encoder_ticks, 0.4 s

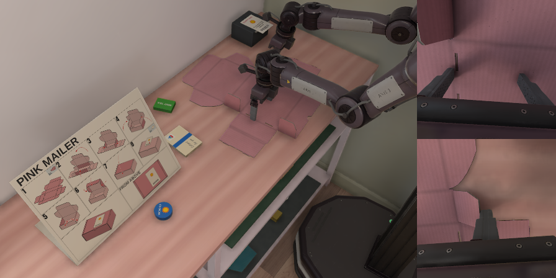R joints 24 0 -7 59 -6 -73 13, 600 -176 48, 17 0 -98, -1 -100 0, 0. L joints 22 -6 -20 56 -9 -79 29, 523 59 15, 0 0 -100, -1 -100 0, 109. Torso joints 931. Base. Camera 108 1020 1076, 36 -53 -77, -83 -56 0
2326,2047,1965,2718,1981,1216,2197,0,2298,1981,1825,2688,1941,1154,2379,109,931,0,0,2048

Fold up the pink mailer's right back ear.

2343,2011,1912,2734,2011,1157,2228,1,2314,1982,1791,2647,1961,1170,2392,110,930,0,0,2048
